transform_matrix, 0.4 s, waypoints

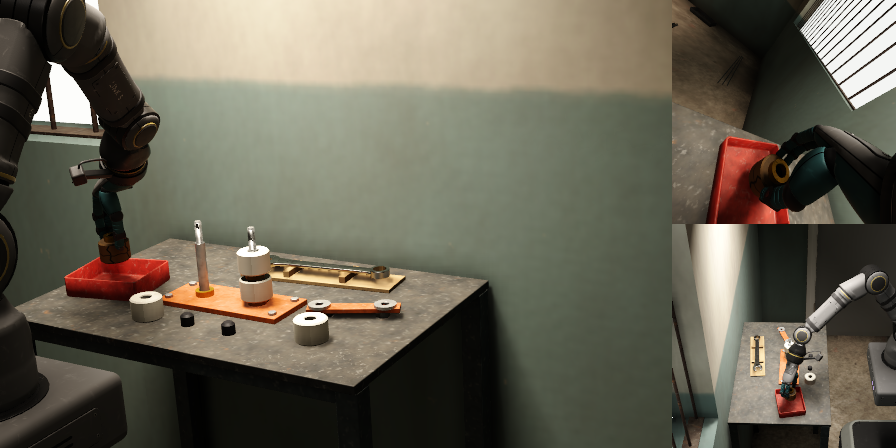R 499 200 877, 1 0 -100, 51 86 0, 37, tips 13 13 104, 20 64 105, 6 63 105. Base. Camera -609 -860 1319, 82 50 -28, 51 -86 -6
matrix: -0.859 0.512 0.007 0.499 0.512 0.859 -0.002 0.200 -0.007 0.002 -1.000 0.877; gripper: 0.037; thumb: 0.013 0.013 0.104; index: 0.020 0.064 0.105; middle: 0.006 0.063 0.105
base: 0.000 0.000 0.000

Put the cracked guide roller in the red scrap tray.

matrix: -0.859 0.512 0.006 0.500 0.512 0.859 -0.002 0.200 -0.007 0.002 -1.000 0.848; gripper: 0.023; thumb: 0.014 0.026 0.103; index: 0.019 0.058 0.104; middle: 0.006 0.058 0.103
